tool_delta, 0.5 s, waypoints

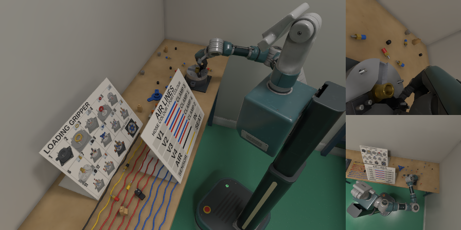R 173 782 1124, 20 96 21, -66 -2 75, 6, tips 15 32 124, 16 62 126, 7 45 63, -10 43 56, -22 42 51. Base. Camera 884, 0 73 68, 100 0 0

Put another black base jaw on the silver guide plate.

R500500500500500500507t500494500i500506500m500500502r500499501l501499501 B500500500
